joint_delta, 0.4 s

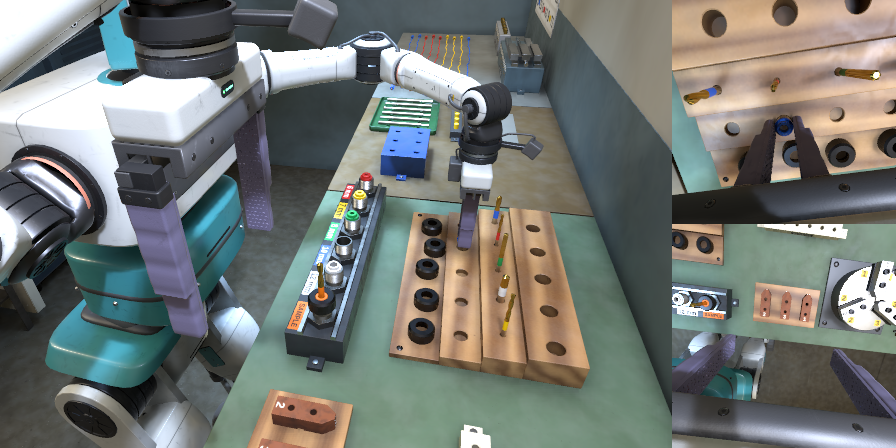R joints 140 57 -94 112 -48 114 -117, 307 -256 328, 0 0 -100, 0 -100 0, 128. L joints 90 40 -91 86 -90 89 -133, 524 224 48, 0 0 -100, 3 -100 0, 24. Torso joints 338. Base. Camera 479 -535 581, -22 79 -57, 97 25 -2

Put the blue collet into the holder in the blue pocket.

R500500500500500500500500 L531504517519522538516492
